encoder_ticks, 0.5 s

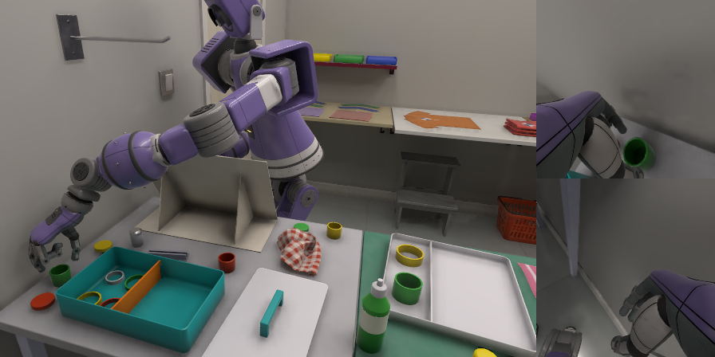R joints -24 13 -10 119 -7 -64 41, 140 -178 684, -37 15 -91, 84 -36 -40, 30, tips 15 24 124, 21 69 126, 4 69 125, -12 70 122. L joints 95 38 -101 71 49 -47 67, 640 237 879, 0 0 -100, -98 -19 0, 34, tips 15 -13 124, 15 -81 125, 6 -44 75, -10 -40 66. Torso joints 484. Base. Camera 536 1051 1388, -44 -81 -40, -88 47 2
1780,2191,1932,3397,1970,1315,2519,30,15,24,124,21,69,126,4,69,125,-12,70,122,3130,2476,898,2853,2606,1518,2808,34,15,-13,124,15,-81,125,6,-44,75,-10,-40,66,484,0,0,2048

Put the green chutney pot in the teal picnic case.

1780,2191,1932,3397,1970,1315,2519,30,15,24,125,21,69,126,4,69,125,-12,71,122,3098,2456,900,2811,2588,1547,2812,32,15,-14,124,15,-79,125,6,-44,75,-10,-39,66,484,0,0,2048
